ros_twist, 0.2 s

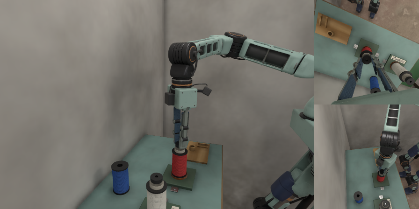R 503 208 150, 0 0 -100, -61 79 0, 31. Camera 388 787 437, 31 -91 -27, -95 -32 0

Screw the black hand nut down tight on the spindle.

twist: {linear: {x: 0.000, y: 0.000, z: 0.000}, angular: {x: 0.00, y: 0.00, z: -1.88}}
gripper: {position: 0.019}
